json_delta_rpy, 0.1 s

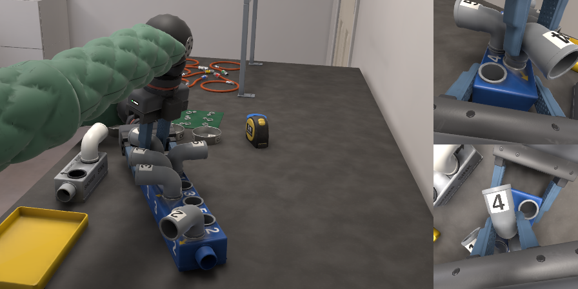R 767 -535 86, 0 19 -98, 100 2 0, 30. L 786 -529 33, -46 -84 -28, -88 48 0, 75. Camera 189 -1194 461, 70 60 -39, 66 -75 4

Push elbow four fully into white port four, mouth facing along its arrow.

{"right": {"position": {"x": 0.0, "y": 0.2, "z": -2.9}, "grip": 0.00}, "left": {"grip": 0.59}}
